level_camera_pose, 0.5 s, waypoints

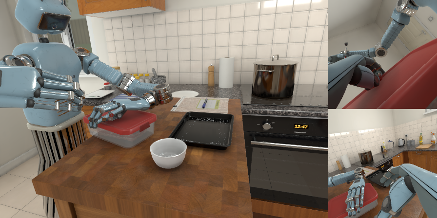R -275 110 439, -19 65 74, 97 0 25, 108, tips 16 23 126, 25 155 127, 7 155 127, -11 156 122, -28 156 103. L -216 286 654, -41 87 -28, 71 50 50, 21, tips 25 -117 99, 24 -153 127, 6 -156 127, -12 -151 122, -28 -156 103. Camera 339, -2 33 94, 100 6 0
R431527360481565574597500525108t500500500i500500500m500500500r500500500l500500500 L446571413459587472571550550021t500500500i500500500m500500500r500500500l500500500

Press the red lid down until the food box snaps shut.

L447569414459587473571549550022i501498500m500501500r500495500
